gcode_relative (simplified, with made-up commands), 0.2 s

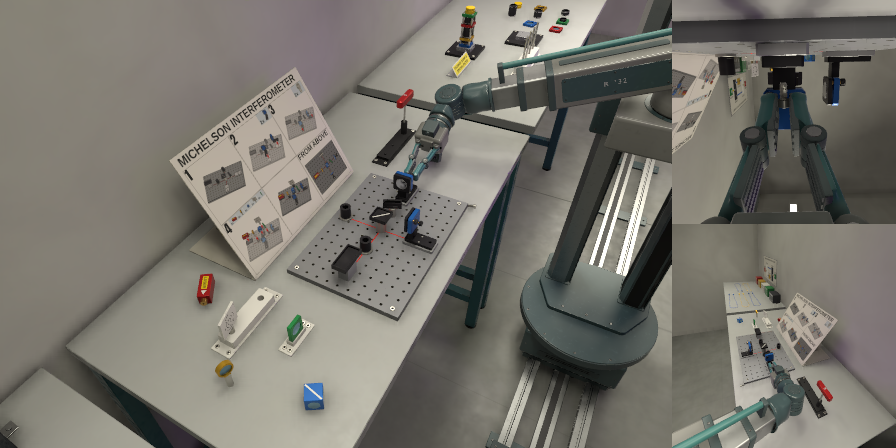R 424 -501 64, 94 -1 -33, 0 100 -2, 9. Base. Camera 1318 -129 800, -61 -41 -68, -51 86 -6

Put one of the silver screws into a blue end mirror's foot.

G91 G1 X0.3 Y0.8 Z-2.1 A-0.9 B-0.2 C0.0 S0.0
